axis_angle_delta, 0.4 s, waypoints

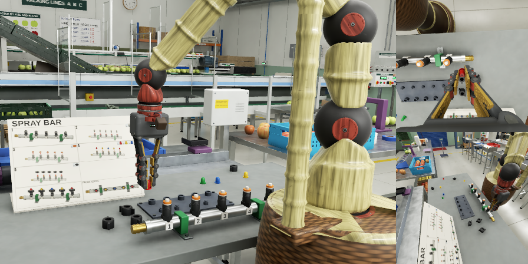R 365 347 1012, 0 1 -100, 1 100 1, 15. Base. Camera -601 763 1337, 85 -50 -18, -50 -87 4

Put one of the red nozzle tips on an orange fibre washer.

position: -0.8 -5.1 0.0; rotation: -0.97 0.24 -0.03 0.7; gripper: 0.0
base: 0.0 0.0 0.0
